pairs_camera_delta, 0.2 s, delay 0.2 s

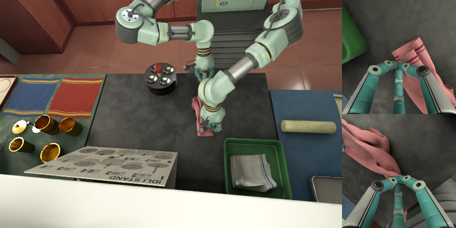R 163 -154 855, 16 69 71, 8 -72 68, 0, tips 0 -6 148, 5 2 147, -9 4 148. L 182 54 774, 19 55 81, -98 8 17, 4, tips 0 8 146, 10 -6 147, -9 -5 147. Base. Camera 751, -12 -44 -89

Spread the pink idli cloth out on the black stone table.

R: position x=+0 y=+0 z=+0 grip=+29 thumb thumb_x=+0 thumb_y=+24 thumb_z=-16 index index_x=-28 index_y=-15 index_z=-24 middle middle_x=+30 middle_y=-15 middle_z=-23 | L: position x=+0 y=-2 z=+3 rotation rx=+0.0 ry=+0.1 rz=-0.2 grip=-4 thumb thumb_x=+0 thumb_y=-7 thumb_z=+1 index index_x=-8 index_y=+5 index_z=+0 middle middle_x=+7 middle_y=+5 middle_z=+0 | base forward=+0 left=+0 turn_left=+0.0
